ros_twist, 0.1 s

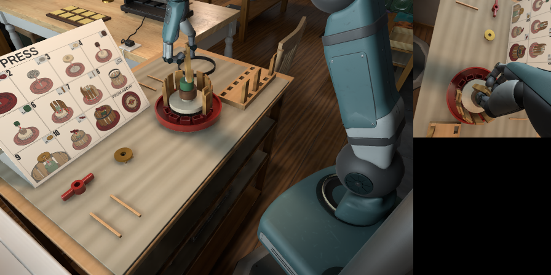R 530 109 244, -10 -59 -80, 13 79 -60, 5, tips 19 58 115, 23 77 95, 4 79 100. Base. Camera -62 453 572, 61 -40 -68, -54 -84 0

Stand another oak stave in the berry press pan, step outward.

twist: {linear: {x: 0.112, y: 0.104, z: -0.185}, angular: {x: -0.01, y: 0.02, z: 0.30}}
gripper: {position: 0.000}
thumb: {thumb_x: 0.000, thumb_y: 0.000, thumb_z: 0.000}
index: {index_x: 0.000, index_y: 0.000, index_z: 0.000}
middle: {middle_x: 0.000, middle_y: 0.000, middle_z: 0.000}
cmd_vel: {linear: {x: 0.000, y: 0.000}, angular: {z: 0.00}}
